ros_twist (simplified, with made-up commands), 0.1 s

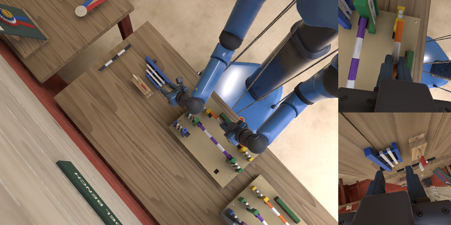R 496 -116 89, 24 -69 -69, 97 17 16, 40. L 349 161 146, 15 -56 -82, -96 -27 0, 12. Base. Camera 658 224 1506, -8 -16 -98, -90 44 0

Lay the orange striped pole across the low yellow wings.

right_twist: {linear: {x: 0.000, y: 0.000, z: 0.000}, angular: {x: 0.00, y: 0.00, z: 0.00}}
right_gripper: {position: 0.040}
left_twist: {linear: {x: 0.001, y: 0.000, z: -0.031}, angular: {x: 0.00, y: 0.00, z: 0.00}}
left_gripper: {position: 0.000}
cmd_vel: {linear: {x: 0.000, y: 0.000}, angular: {z: 0.00}}
